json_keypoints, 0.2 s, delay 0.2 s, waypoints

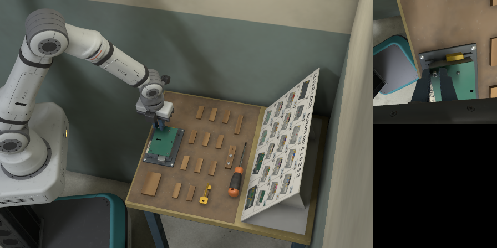R 489 91 50, 0 0 -100, 92 -40 0, 14. Base. Camera 645 -918 1544, -4 56 -83, 100 -6 -8
{"arm": {"points": [489.1, 92.0, 170.4, 473.1, 98.3, 50.5, 504.2, 84.7, 50.4]}, "base": [0.0, 0.0, 0.000]}

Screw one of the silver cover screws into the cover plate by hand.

{"arm": {"points": [489.4, 91.3, 170.2, 471.5, 90.0, 50.4, 505.3, 92.6, 50.1]}, "base": [0.4, 0.0, 0.000]}
